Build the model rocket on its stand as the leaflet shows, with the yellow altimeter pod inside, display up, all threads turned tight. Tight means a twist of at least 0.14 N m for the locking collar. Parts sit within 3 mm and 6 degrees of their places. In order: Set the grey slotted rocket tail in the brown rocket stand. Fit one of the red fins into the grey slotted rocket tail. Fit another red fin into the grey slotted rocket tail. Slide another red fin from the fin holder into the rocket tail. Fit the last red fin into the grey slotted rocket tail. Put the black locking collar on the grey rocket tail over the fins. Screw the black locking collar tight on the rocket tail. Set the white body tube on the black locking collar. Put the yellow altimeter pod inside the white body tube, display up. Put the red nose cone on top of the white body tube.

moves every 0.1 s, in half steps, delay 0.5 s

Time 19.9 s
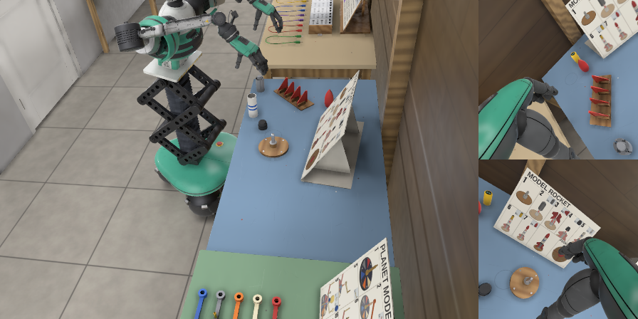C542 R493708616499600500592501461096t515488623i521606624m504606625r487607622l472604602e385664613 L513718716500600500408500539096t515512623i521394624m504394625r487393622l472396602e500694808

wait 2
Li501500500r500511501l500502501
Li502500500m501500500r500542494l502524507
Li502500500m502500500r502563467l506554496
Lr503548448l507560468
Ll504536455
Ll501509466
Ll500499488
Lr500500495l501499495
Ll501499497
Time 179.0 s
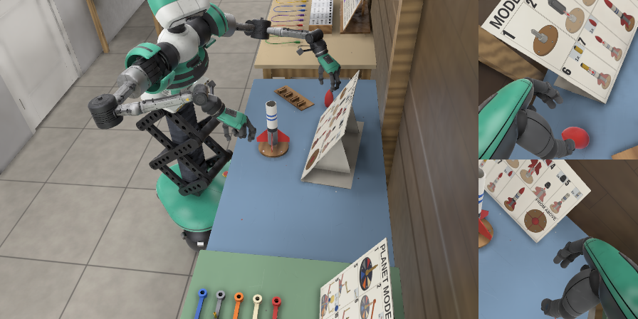C542 R477735545500600501600500490059t515510625i523583626m507584626r490540566l479539560e369695545 L577768664500600500442500582058t514490625i524416625m506416625r490460566l478461559e506730744

L501550511e494506505
L502548504
L499548502
L500548500
L500548500
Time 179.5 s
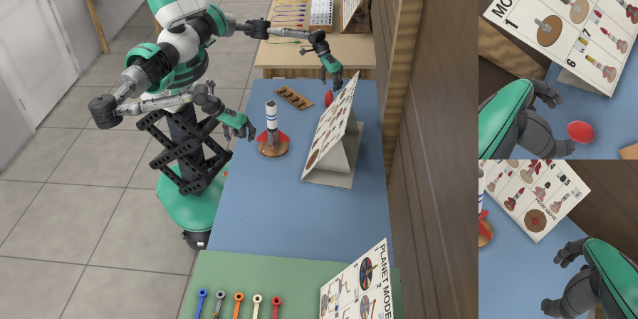C542 R477735545500600501600500490059t515510625i523583626m507584626r490540566l479539560e369695545 L578771666500600500442500582058t514490625i524416625m506416625r490460566l478461559e505731744

L500544500
L500526500
hold
hold
L497498500
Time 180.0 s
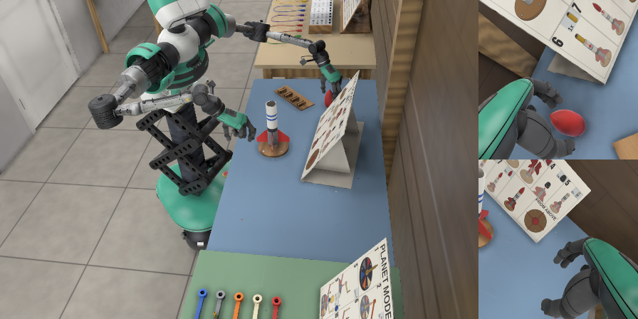C542 R477735545500600501600500490059t515510625i523583626m507584626r490540566l479539560e369695545 L579784667500600500442500582058t514490625i524416625m506416625r490460566l478461559e504734743

hold
L500500500t501495500i500503500m500503500
Lt501493500i500505500m500505500
Lm500505500
Lt500496500i500505500m500505500
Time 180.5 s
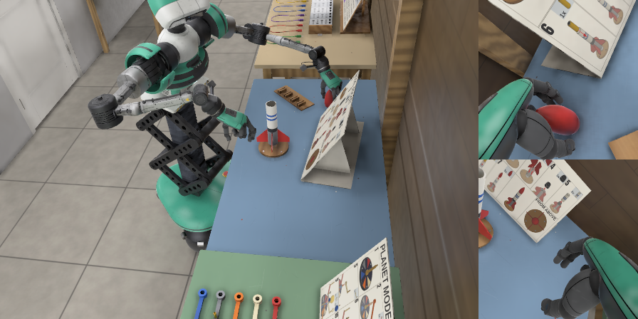C542 R477735545500600501600500490059t515510625i523583626m507584626r490540566l479539560e369695545 L579789667500600500442500582058t514490625i524416625m506416625r490460566l478461559e503735743

Lt500496500i500505500m500505500
Li500505500m500505500
Lt500496500i500506500m500505500
Lt500496500i500506500m500505500
Lt499500500i499501500m500506500
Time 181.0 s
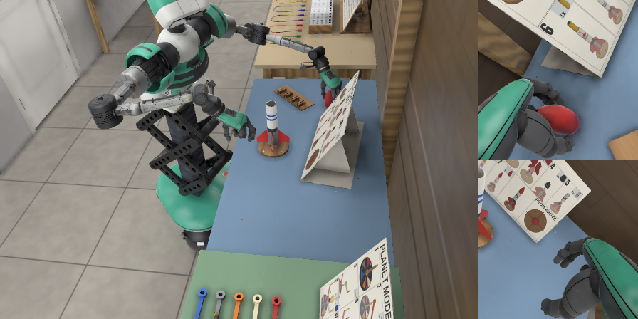C542 R477736545500600501600500490059t515510625i523583626m507584626r490540566l479539560e369695545 L578789667500600500442500582047t515483625i524421626m506421626r490460566l478461559e503735743

Lt500496499i499502499m500502499
Lt501488498i499505499m500503498r500500498l501500498
Lt501485497i499506499m500504498r500500497
L500494500r500500497l501499497
L497474498i499508499m500506499r500500497
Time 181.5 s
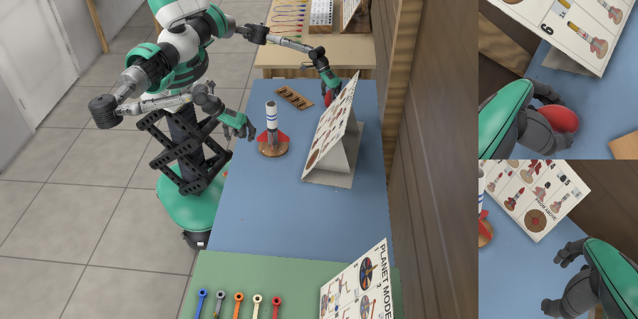C542 R477735545500600501600500490059t515510625i523583626m507584626r490540566l479539560e369695545 L578789667500600500442500582037t515480625i524428626m506428626r490460566l478461559e503735743

L492450494r500500497l500500498
L476436479m500506498r500500497l500500498
L459434461
L446434448t501487497m500506498r500499497l500499498
L442432445t501485497i499509498m500507498l500499498
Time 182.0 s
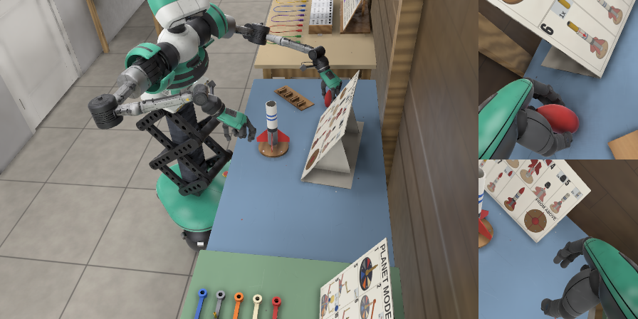C542 R477736545500600501600500490059t515510625i523583626m507584626r490540566l479539560e369695545 L578788667500600500442499582035t515479624i524428626m506428625r490460563l479460556e504735743

L440432444t501483497m500508498r500499498l500499498
L440434444t502482496i499510498r500499498l500499498
L441434442
L441434442r499499499
L438436439
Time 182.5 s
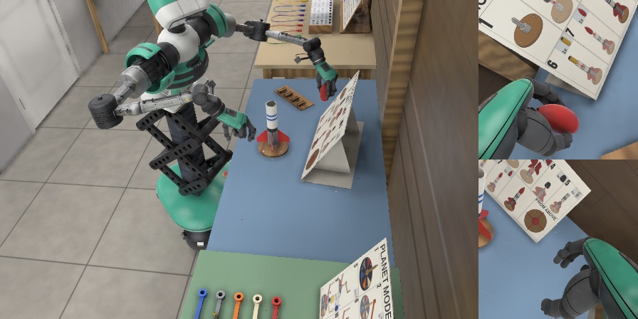C542 R477735545500600501600500490059t515510625i523583626m507584626r490540566l479539560e369695545 L569771658500600500442500582035t515479624i524428626m506429625r490459559l478459553e505731744

L437438441e524490453
L435440440
L435444437
L433448436
L432450435
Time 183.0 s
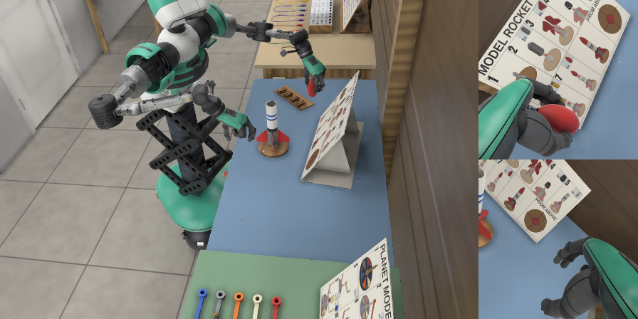C542 R477736545500600501600500490059t515510625i523583626m507584626r490540566l479539560e369695545 L553753642500600500442500582035t515479624i524428626m506429625r490458556l478458551e510731735

L432454435
L431456432
L430458431
L430460433t501485497i499508498m500507498r500499499
L432466435t501488497i499507498m500505498
